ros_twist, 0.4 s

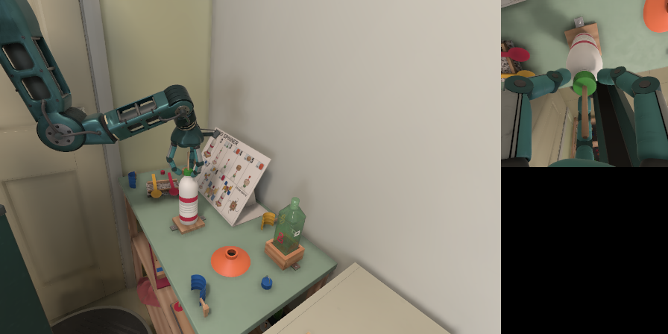R 331 -261 219, -1 0 -100, -99 -15 1, 37, tips 0 -28 152, 23 13 153, -22 13 152. Base. Camera -305 -602 587, 88 19 -43, 26 -96 11

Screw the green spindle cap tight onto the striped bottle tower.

twist: {linear: {x: 0.001, y: 0.002, z: 0.002}, angular: {x: 0.00, y: -0.01, z: 1.26}}
gripper: {position: 0.038}
thumb: {thumb_x: 0.000, thumb_y: 0.005, thumb_z: -0.001}
index: {index_x: 0.000, index_y: 0.000, index_z: 0.000}
middle: {middle_x: -0.002, middle_y: 0.003, middle_z: 0.001}
cmd_vel: {linear: {x: 0.000, y: 0.000}, angular: {z: 0.000}}
